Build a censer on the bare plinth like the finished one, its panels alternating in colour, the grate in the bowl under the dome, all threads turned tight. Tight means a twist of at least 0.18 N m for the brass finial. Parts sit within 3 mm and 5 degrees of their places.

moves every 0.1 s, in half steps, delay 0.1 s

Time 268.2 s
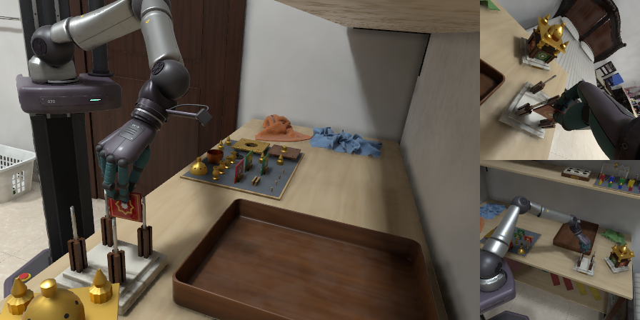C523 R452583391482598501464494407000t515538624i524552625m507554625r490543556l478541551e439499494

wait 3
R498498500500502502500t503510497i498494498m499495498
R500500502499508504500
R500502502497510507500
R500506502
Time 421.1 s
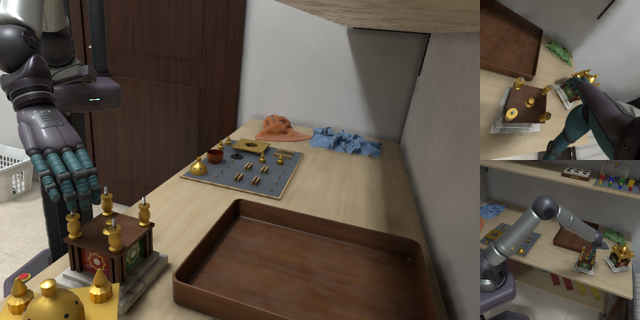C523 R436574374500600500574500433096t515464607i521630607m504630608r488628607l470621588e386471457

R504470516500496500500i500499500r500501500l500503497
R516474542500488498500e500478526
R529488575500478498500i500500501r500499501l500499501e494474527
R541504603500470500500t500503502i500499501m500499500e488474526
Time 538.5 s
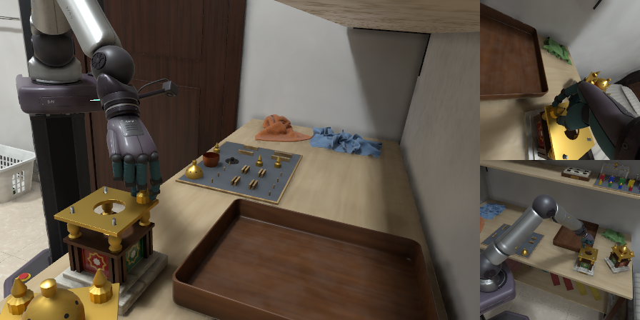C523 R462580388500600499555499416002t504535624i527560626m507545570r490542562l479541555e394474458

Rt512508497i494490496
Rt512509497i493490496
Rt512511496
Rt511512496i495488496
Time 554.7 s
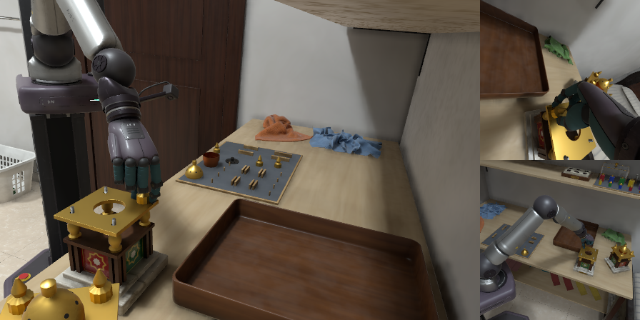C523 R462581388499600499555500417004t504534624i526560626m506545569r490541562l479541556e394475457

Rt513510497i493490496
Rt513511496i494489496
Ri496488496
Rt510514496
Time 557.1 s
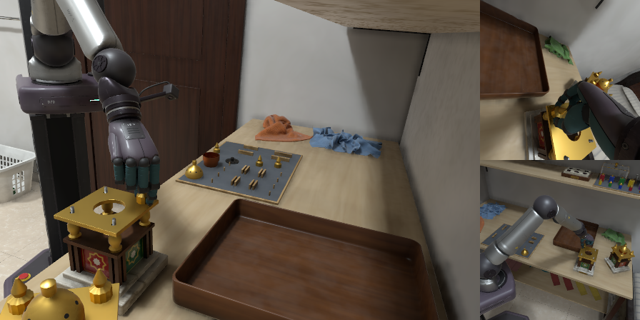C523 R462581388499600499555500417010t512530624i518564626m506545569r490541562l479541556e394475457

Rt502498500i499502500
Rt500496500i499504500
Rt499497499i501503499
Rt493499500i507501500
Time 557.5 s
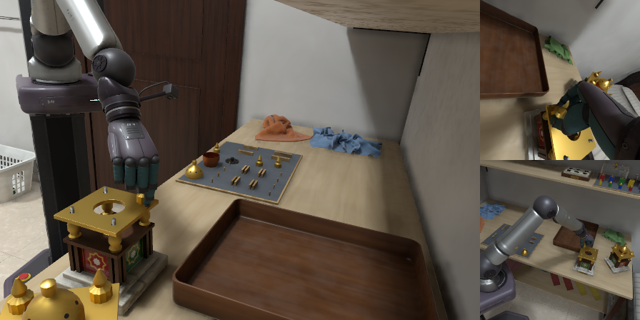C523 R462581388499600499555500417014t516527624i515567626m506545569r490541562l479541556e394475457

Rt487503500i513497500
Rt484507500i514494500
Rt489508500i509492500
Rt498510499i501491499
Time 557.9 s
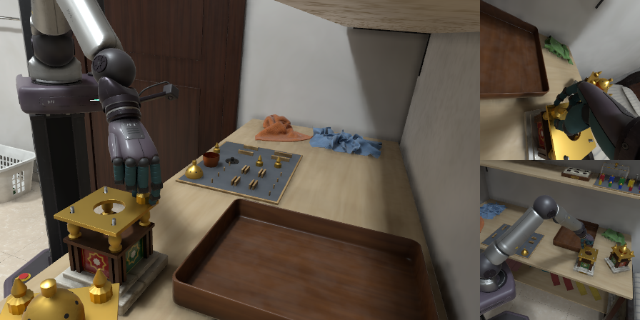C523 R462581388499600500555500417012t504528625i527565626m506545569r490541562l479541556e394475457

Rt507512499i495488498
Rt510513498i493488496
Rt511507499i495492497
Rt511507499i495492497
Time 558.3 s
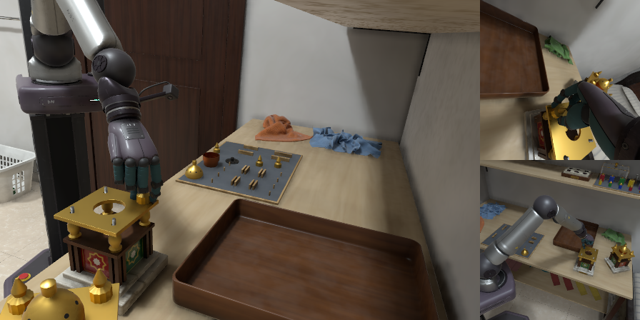C523 R462581388499600500555500417000t501536624i528557625m506545569r490541562l479541556e394475457

Rt512507499i495492497
Rt511508497i494492496
Rt512509497i494491496
Rt512510496i494491496
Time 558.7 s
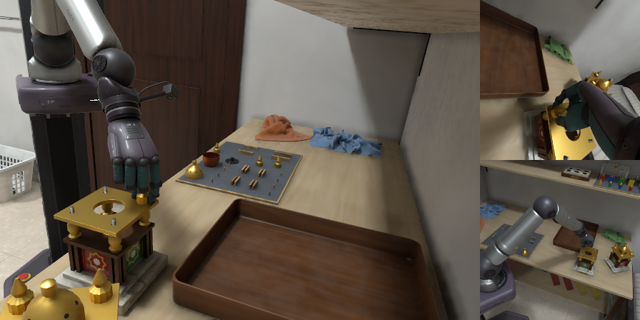C523 R462581388499600499555500417005t505533625i525560626m506545569r490541562l479541556e394475457

Rt512511496i495490496
Ri496489496
Rt509513496
Rt504499500i498502500
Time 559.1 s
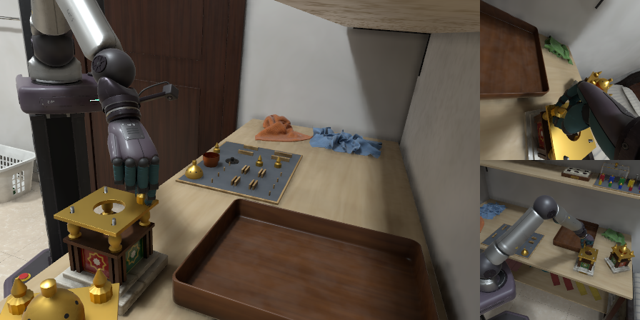C523 R462582388499600499555500417009t514530624i517563625m506545569r490541562l479541556e394475457

Rt502496500i498505500
Rt501495500i499505500
Rt496497500i504503500
Rt489501500i511499500
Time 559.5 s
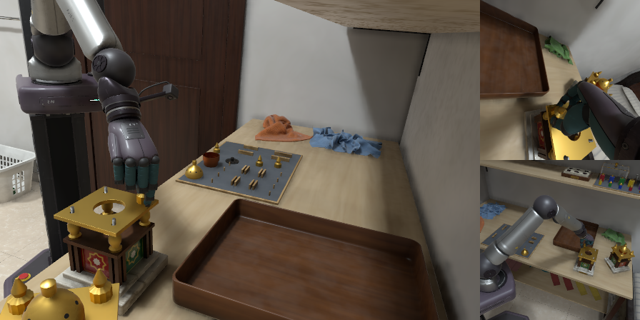C523 R462581388499600499555500417015t516526624i515568625m506545569r490541562l479541556e394475457

Rt484506500i514495500
Rt486508500i512493500
Rt495509499i505492499
Rt504511499i497489498
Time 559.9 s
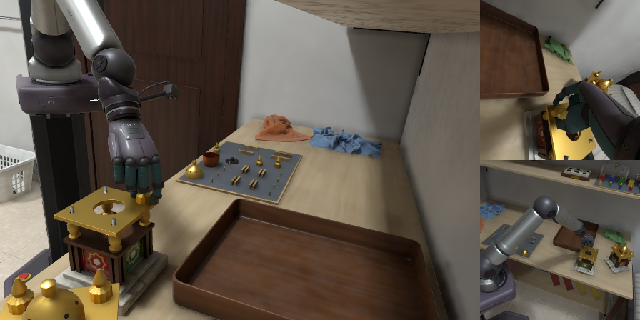C523 R462581388499600500555500417010t501530625i529564626m506545569r490541562l479541556e394475457

Rt510513498i493487496
Rt511508500i494491498
Rt511507499
Ri495492497
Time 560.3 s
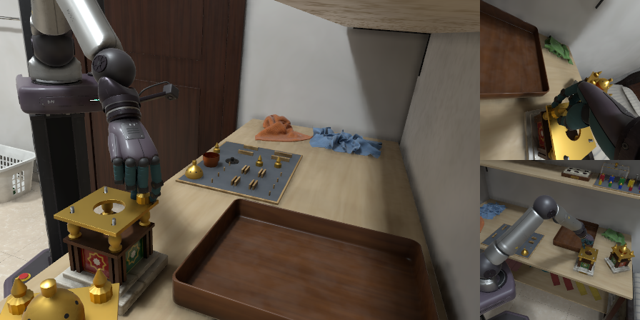C523 R462581388499600500555500417001t502536624i528558625m506545569r490541562l479541556e394475457

Rt511508498i494492496
Rt512509497i494492496
Rt513510497i494491496
Rt512511496i494490496
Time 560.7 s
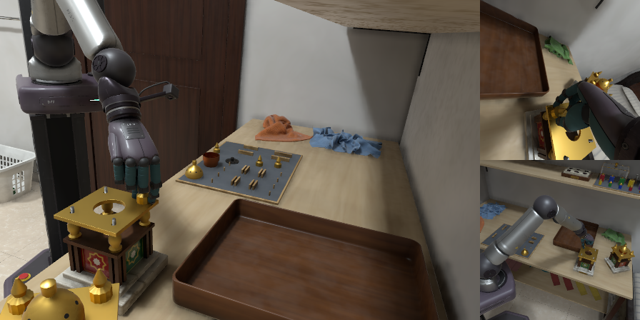C523 R462581388499600499555500417006t506532624i523561626m506545569r490541562l479541556e394475457

Rt512512496i495489496
hold
Rt505500500i498501500
Rt503497499i499503500
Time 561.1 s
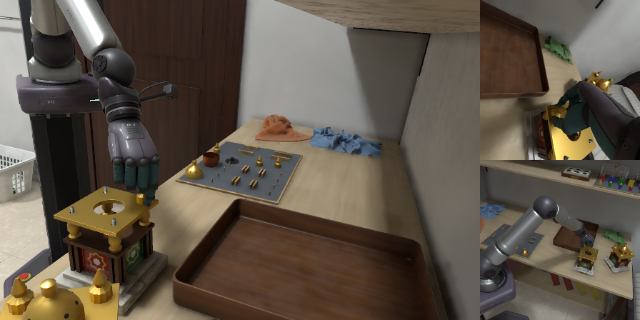C523 R462581388499600499555500417010t514530625i516564626m506545569r490541562l479541556e394475457

Rt502496499i499505500
Rt498497500i502503500
Rt491499500i508501500
Rt485504500i513496500
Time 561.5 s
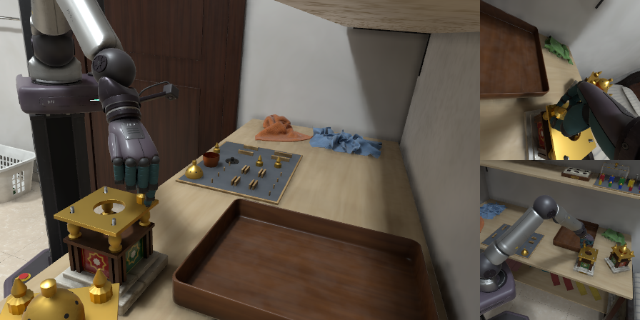C523 R462581388499600499555500417016t515526624i516568626m506545569r490541562l479541556e394475457

Rt485507500i514493500
Rt492508500i508492500
Rt501510499i500490498
Rt508512499i494488497
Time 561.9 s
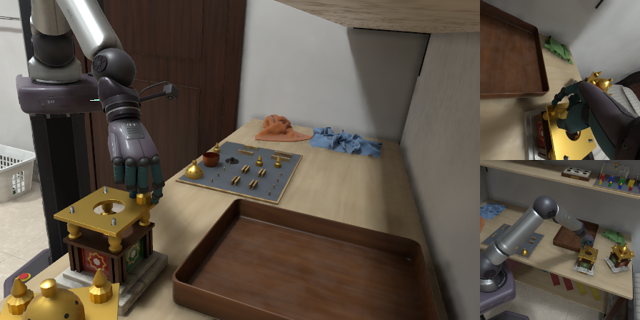C523 R462581388499600500555500417005t500533624i531561626m506545569r490541562l479541556e394475457

Rt510512498i493488496
Rt510508499i494491497
Rt511508499i495492497
Rt511508498i494492496
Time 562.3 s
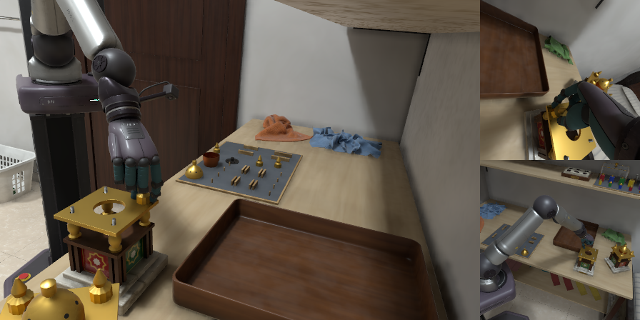C523 R462581388499600500555500417001t503535624i528558625m506545569r490541562l479541556e394475457

Rt512508497i494492496
Rt512509497i493491496
Rt513510496i494490496
Rt512512496i494489496
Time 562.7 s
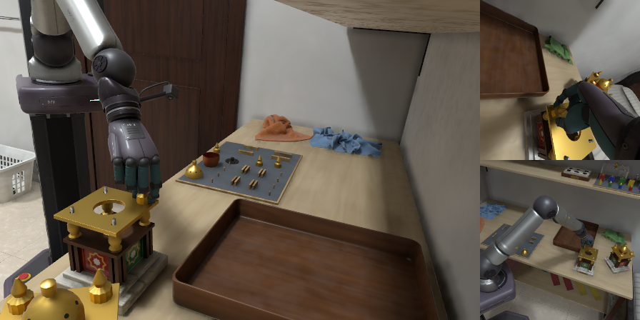C523 R462582388499600499555500417008t507531624i522562626m506545569r490541562l479541556e394475457

Rt511513496
Rt509514496
Rt504499500i499502500
Rt502496500i499505500
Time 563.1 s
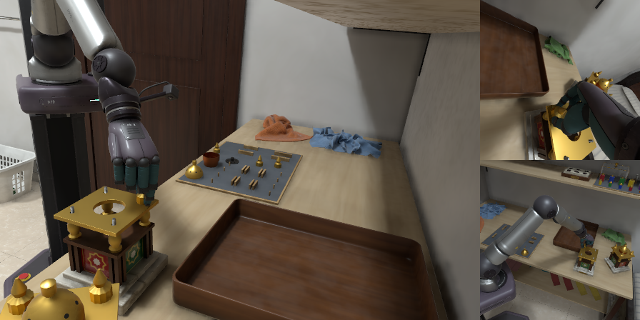C523 R462581388499600499555500417010t515529624i515564625m506545569r490541562l479541556e394475457

Rt499496500i500504500
Rt493497500i505502500
Rt487502500i512498500
Rt485506500i515494500
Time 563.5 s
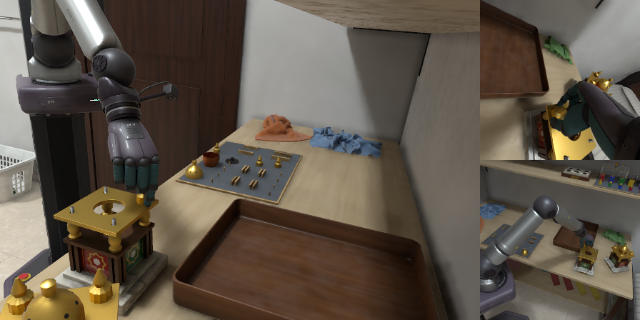C523 R462581388499600499555500417016t515526624i516568626m506545569r490541562l479541556e394475457

Rt489508500i511492500
Rt497509499i503491499
Rt506512499i496489498
Rt510513498i493487496
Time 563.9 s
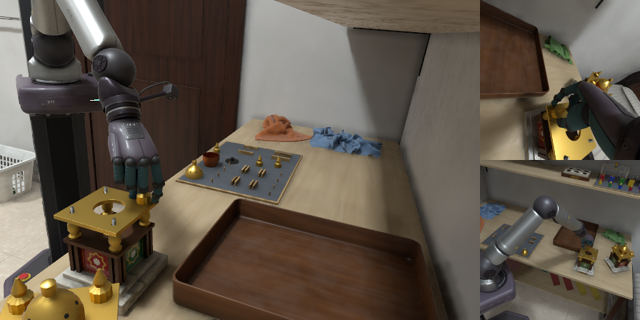C523 R462581388499600500555500417005t500533624i531560626m506545569r490541562l479541556e394475457

Rt511508499i494491497
hold
Rt511508499i494492497
Rt512509498i494492496
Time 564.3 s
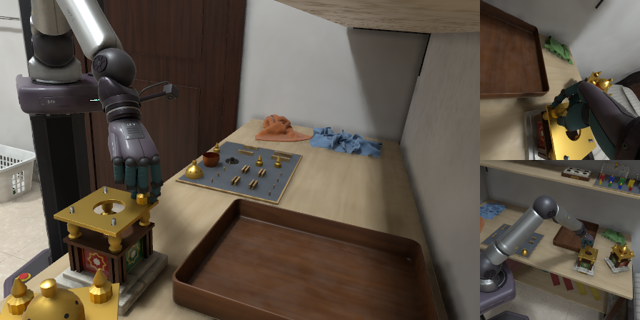C523 R462581388499600499555500417003t503534624i527558626m506545569r490541562l479541556e394475457

Rt512509497i493491496
Rt513510496i494490496
Rt512512496i494489496
Ri496488496
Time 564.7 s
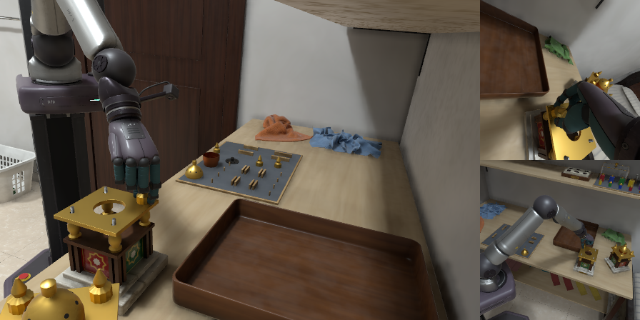C523 R462581388499600499555500417009t509530625i521562626m506545569r490541562l479541556e394475457

Rt508514496
Rt503500499i498501500
Rt502497499i499504500
Rt501496500i499505500
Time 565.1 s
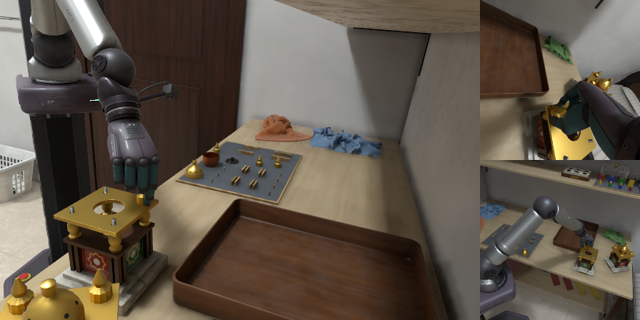C523 R462581388499600499555500417010t516529625i516564626m506545569r490541562l479541556e394475457

Rt497497500i503503500
Rt489500500i509500500
Rt484505500i514496500
Rt485508500i513493500
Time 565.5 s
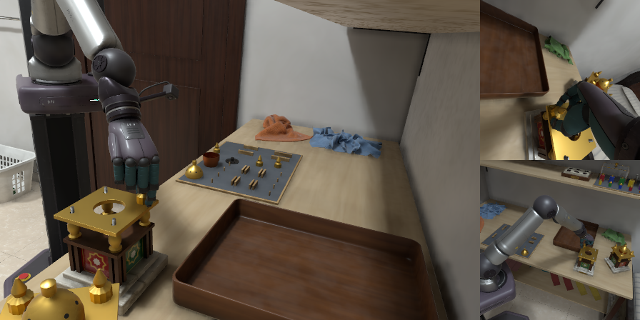C523 R462581388499600499555500417015t510526624i521567626m506545569r490541562l479541556e394475457

Rt493509499i506492499
Rt503511499i499490498
Rt509512499i493487497
Rt512508500
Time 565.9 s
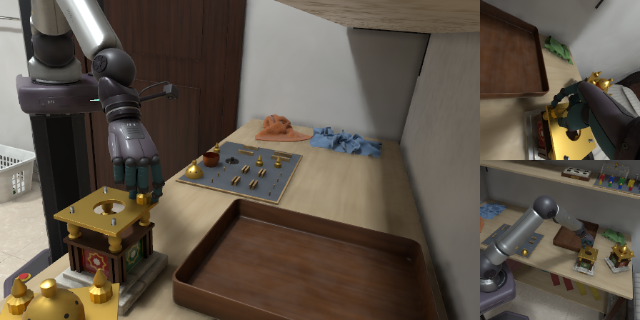C523 R462581388499600500555500417002t500535624i530559625m506545569r490541562l479541556e394475457

Ri495492497
Rt511507499i495492497
Rt511508498i495492496
Rt512509497i494492496
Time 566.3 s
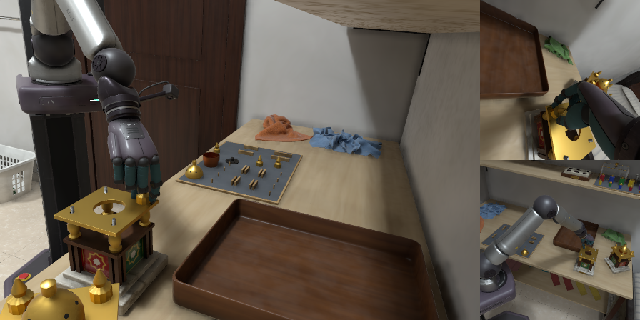C523 R462581388499600499555500417003t504534625i527558626m506545569r490541562l479541556e394475457

Ri494491496
Rt512510496i494490496
Rt511512496i494489496
Rt510513495
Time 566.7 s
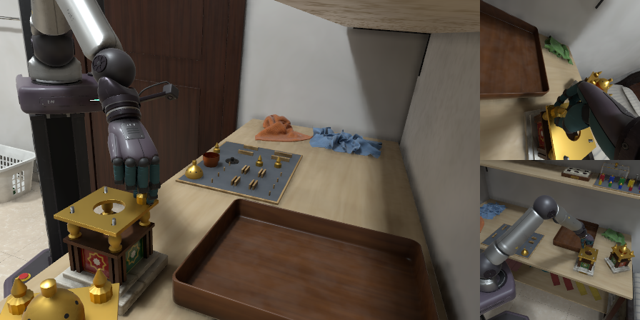C523 R462581388499600499555500417007t509531625i521562626m506545569r490541562l479541556e394475457

Rt505500500i497501500
Rt503498499i499503500
Rt502495500i499505500
Rt499496500i501504500
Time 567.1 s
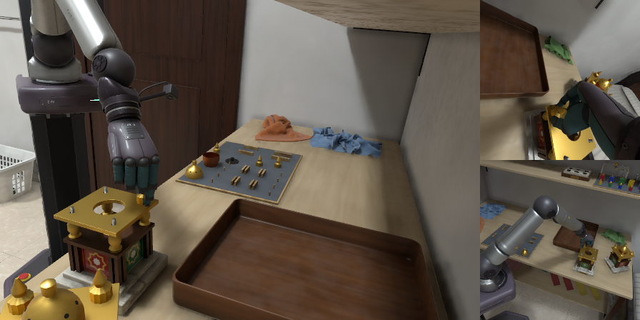C523 R462581388499600499555500417011t515529624i515565626m506545569r490541562l479541556e394475457

Rt493498500i507502500
Rt487503500i513497500
Rt484507500i514493500
Rt489508500i509492500
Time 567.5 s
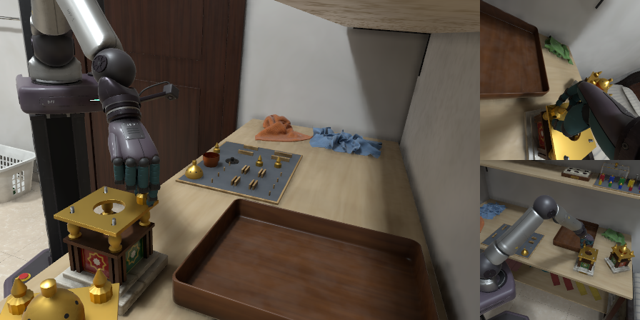C523 R462581388499600500555500417016t510526624i522568626m506545569r490541562l479541556e394475457

Rt499510500i502491499
Rt507512499i495488497
Rt511513498i493487496
Rt511508499i494492497
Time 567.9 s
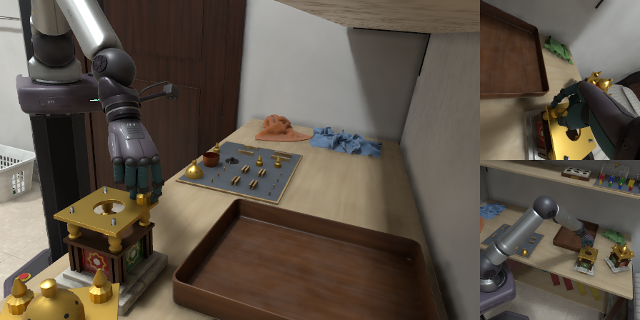C523 R462581388499600500555500417001t501535624i529558625m506545569r490541562l479541556e394475457

Rt511507499
Rt511507498i494492496
Rt512508497i494492496
Rt512509497i494491496
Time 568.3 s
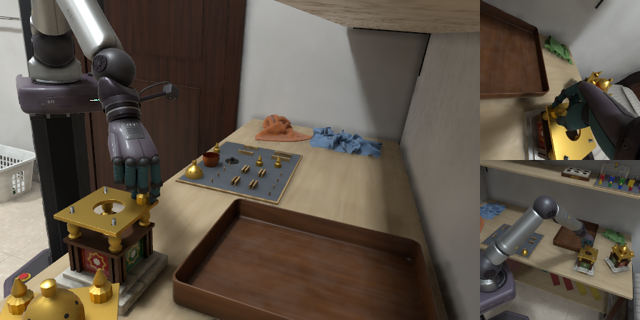C523 R462581388499600499555500417004t504533624i525560625m506545569r490541562l479541556e394475457

Rt512510496i494490496
Rt512512496i495489496
Rt511513496i496489496
Rt509514496
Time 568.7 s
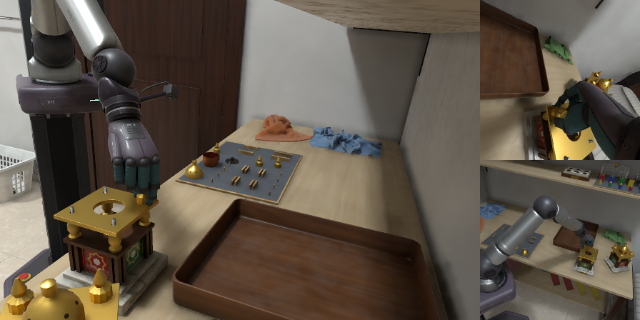C523 R462582388499600499555500417009t510530624i519563626m506545569r490541562l479541556e394475457

Rt504499500i498501500
Rt503496500i499504500
Rt501496500i499504500
Rt496497500i504503500
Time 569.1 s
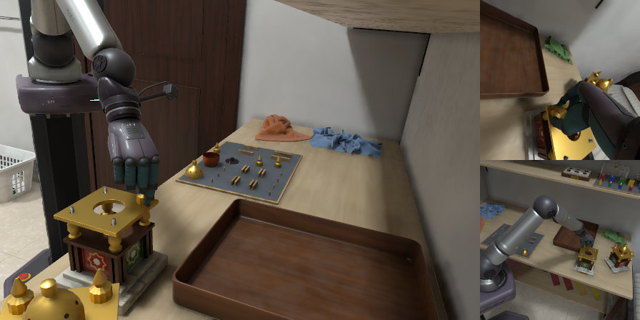C523 R462581388499600499555500417013t516527624i515566626m506545569r490541562l479541556e394475457

Rt488501500i510499500
Rt484505500i514495500
Rt486508500i512493500
Rt495509499i505492499
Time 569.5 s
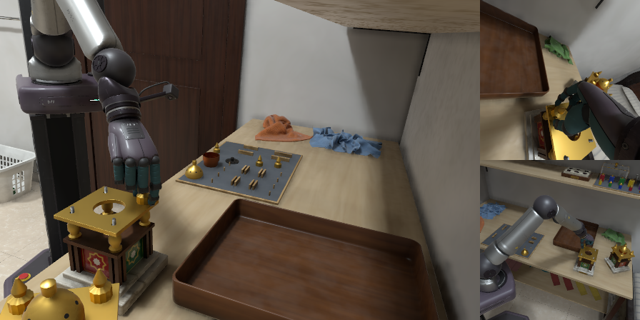C523 R462581388499600499555500417014t506527625i525566626m506545569r490541562l479541556e394475457

Rt504511499i497489498
Rt510513498i493487496
Rt511508499i494491497
Rt511507499
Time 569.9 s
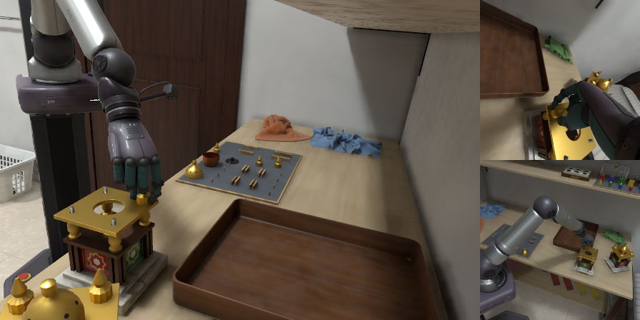C523 R462581388499600500555500417001t502535624i528558625m506545569r490541562l479541556e394475457

Rt511507499i495492497
Rt512508498i495492497
Rt513509497i494491496
Rt513510497i494491496
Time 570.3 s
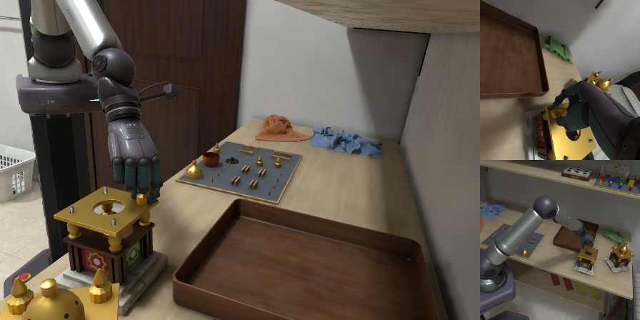C523 R462581388499600499555500417004t504533624i526560626m506545569r490541562l479541556e394475457

Rt513511496i494490496
Rt512512496i495489496
Ri496488496
Rt505500500i496500500
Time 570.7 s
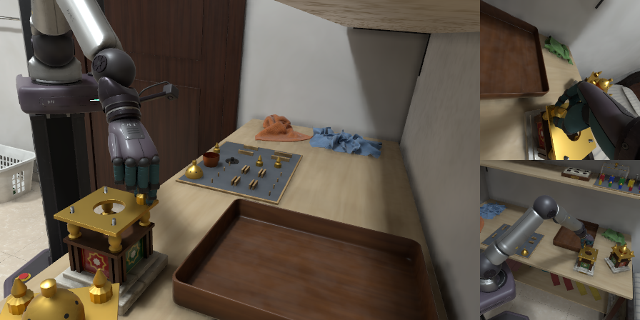C523 R462581388499600499555500417009t512530624i519563626m506545569r490541562l479541556e394475457

Rt503497500i498503500
Rt502496500i499504500
Rt498497500i502503500
Rt491499500i508501500
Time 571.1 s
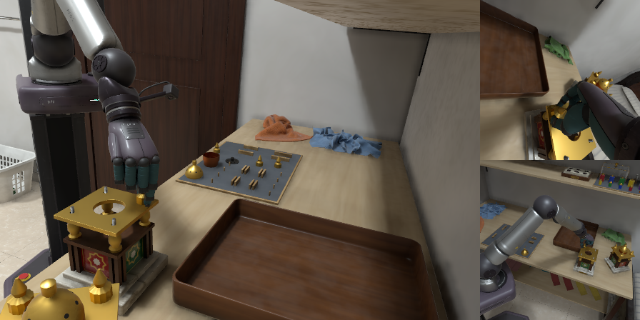C523 R462581388499600499555500417014t516527624i515566626m506545569r490541562l479541556e394475457

Rt485504500i513497500
Rt485507500i514493500
Rt491508499i508492499
Rt501510499i500490498
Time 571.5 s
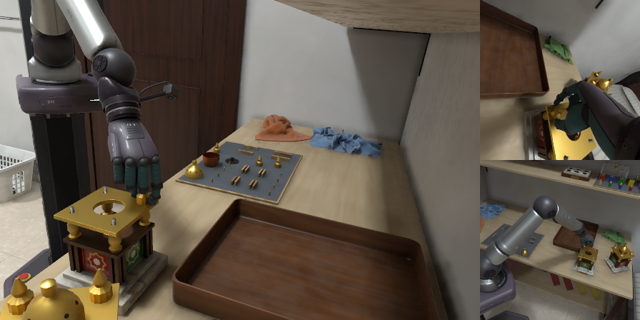C523 R462581388499600500555500417009t501530625i529563626m506545569r490541562l479541556e394475457

Rt508512499i494488497
Rt510512499i493488497
Rt511508499i495491497
Ri495492497
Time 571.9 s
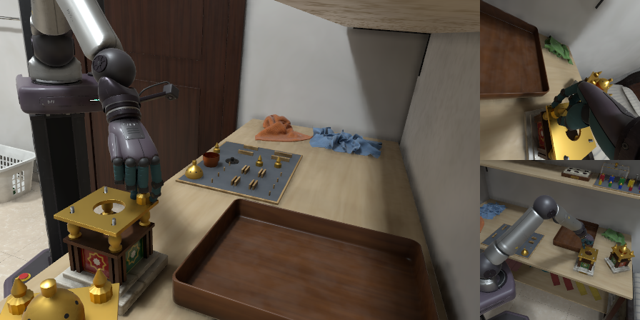C523 R462581388499600499555500417002t502535624i528558626m506545569r490541562l479541556e394475457

Rt512508498i495492496
Rt512508497i494492496
Rt513509497i494491496
Rt513510496i494490496
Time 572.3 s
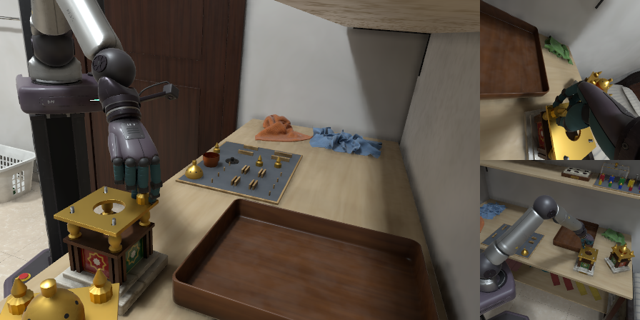C523 R462581388499600499555500417005t505533624i525560625m506545569r490541562l479541556e394475457

Rt512512496i494489496
Rt511513496
hold
Rt504510497i500491497
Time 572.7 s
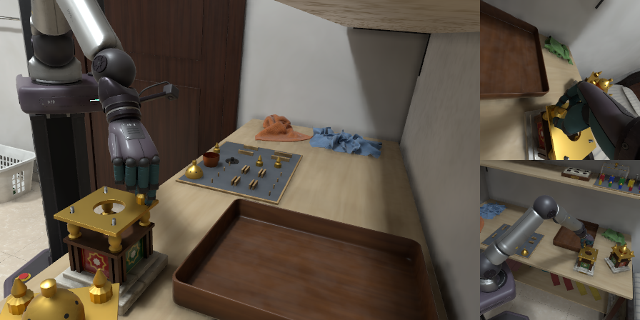C523 R462581388499600499555500417010t513530624i517564625m506545569r490541562l479541556e394475457

Rt502501499i499499499
Rt502496500i499504500
Rt502496500i499504500
Rt501497500
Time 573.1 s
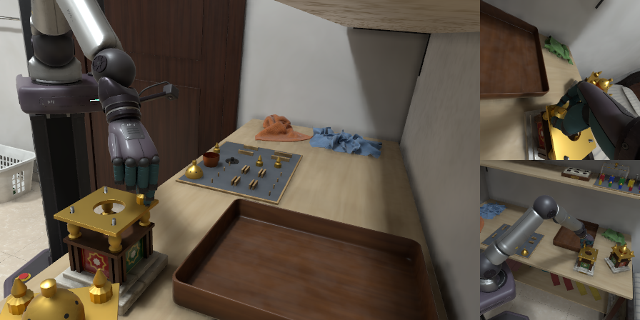C523 R462581388499600499555500417013t516528624i515566625m506545569r490541562l479541556e394475457

Rt499498500i500502500
Ri501501500
Rt500501500i500499500
Rt499500500i499500500m500500502r500500501
Ri499500500r500500502l500500502
Rm500500502
Rt499504500i500495500m500499504r500499503l500499503
hold
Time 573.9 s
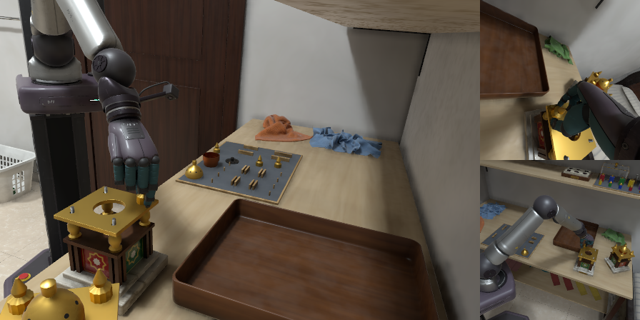C523 R462581388499600499555500417015t515526624i515568626m506544572r490541565l479540558e394475457

Ri501494500
Rt500501500
Rt501503499i501495498r500500499l500500499
Rt501508498i501491497m500500497r500500498l500500498
Rt501511497i502488496r500500497l501500497
Rm500500497r500500497
Rm500500497r500500497l501501497
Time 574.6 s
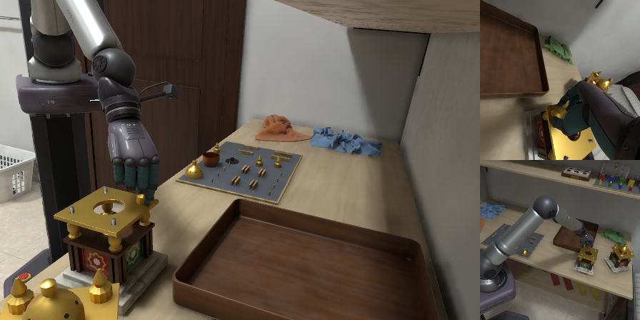C523 R462582388499600499555500417010t515529624i515564625m506544572r490540564l479539558e394475457

Ri501489497m500500497r500500497
Rm500500497r500500497l500500498
Rm500500497r500500497l500500498
hold
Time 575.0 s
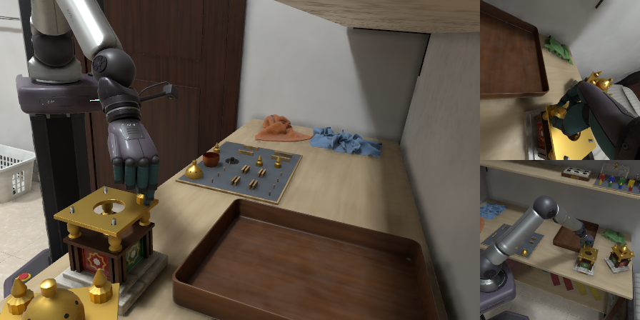C523 R462582388499600499555500417009t515530624i515564625m506544568r491540560l479540555e394475457

Rm500500497r500501497l500501498
hold
Rm500500497l500501498
Rr499501499
hold
Rm500501499r499502499
hold
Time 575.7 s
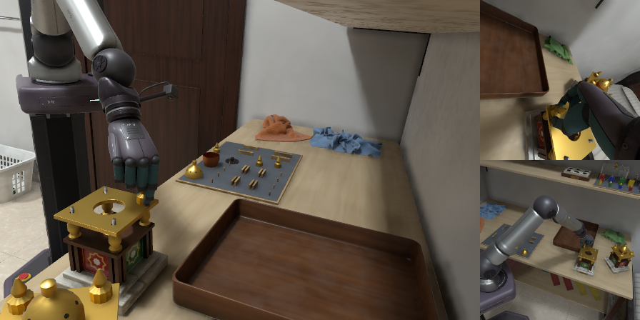C523 R462582388499600499555500417010t515530624i515564625m507545563r490542556l478541551e394475457

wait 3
Rt501507498i501493498m500500501r500500501l500500501
Rt500496500i500504500m500500502r500499502
Rt499495500i501505500m500500503l500499502
Rt494497500i506503500m500500503r500499502l501499502
Rt488501500i511499500r500500502l501499502
Rt485506500i514494500m500500502r500500502
